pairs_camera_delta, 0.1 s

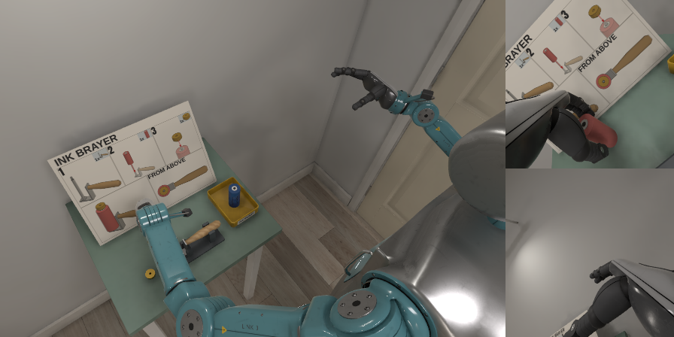R 247 -210 876, -94 21 -28, -31 -87 39, 96, tips 15 -12 123, 21 106 124, 4 106 125. L -296 163 999, -6 60 80, 60 66 -45, 53, tips 16 -13 125, 24 -81 125, 6 -81 125. Base. Camera 976, 6 -60 -80

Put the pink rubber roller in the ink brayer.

R: position x=+0 y=+0 z=+0 | L: position x=+0 y=+0 z=+0 grip=-7 thumb thumb_x=+0 thumb_y=-6 thumb_z=+0 index index_x=+0 index_y=+6 index_z=+0 middle middle_x=+0 middle_y=+6 middle_z=+0 | base forward=+0 left=+0 turn_left=+0.0
